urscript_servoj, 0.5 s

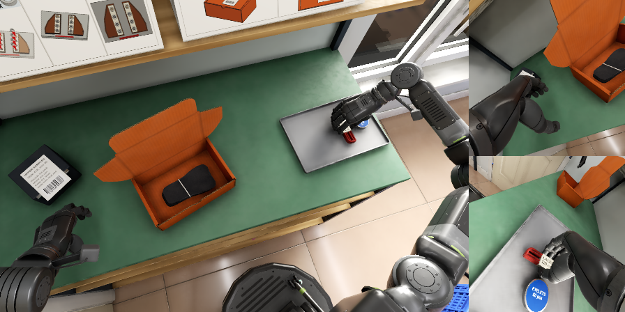R joints 74 84 -58 78 124 -88 -79, 423 -496 870, 1 3 -100, 29 96 3, 26, tips 15 25 125, 21 66 126, 4 66 126, -13 65 122, -27 69 109. L joints 115 59 -85 97 90 -70 26, 567 258 991, -4 -10 -99, -96 28 1, 73, tips 15 -3 124, 21 -91 126, 4 -91 125, -12 -91 122, -28 -93 108. Torso joints 177. Base. Camera 308 65 1652, 29 -26 -92, -61 -79 3
servoj([1.2939, 1.4716, -1.0150, 1.3619, 2.1660, -1.5408, -1.3773]) # right
rq_move(186) # right
set_thumb([0.015, 0.025, 0.125]) # right
set_index([0.021, 0.066, 0.126]) # right
set_middle([0.004, 0.066, 0.126]) # right
set_ring([-0.013, 0.065, 0.122]) # right
set_little([-0.027, 0.069, 0.109]) # right
servoj([1.9998, 1.0229, -1.4898, 1.6849, 1.5737, -1.2238, 0.4562]) # left
rq_move(60) # left
set_thumb([0.015, -0.003, 0.124]) # left
set_index([0.021, -0.091, 0.126]) # left
set_middle([0.004, -0.091, 0.125]) # left
set_ring([-0.012, -0.091, 0.122]) # left
set_little([-0.028, -0.093, 0.108]) # left
set_torso([0.177])
set_base([0.000, 0.000, 0.0000])

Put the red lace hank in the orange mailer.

rq_move(235) # right
set_thumb([0.016, 0.039, 0.121]) # right
set_index([0.020, 0.058, 0.123]) # right
set_middle([0.004, 0.062, 0.124]) # right
set_ring([-0.013, 0.062, 0.121]) # right
set_little([-0.027, 0.063, 0.109]) # right
rq_move(61) # left
set_index([0.021, -0.091, 0.125]) # left
set_ring([-0.013, -0.091, 0.122]) # left
set_little([-0.028, -0.092, 0.108]) # left
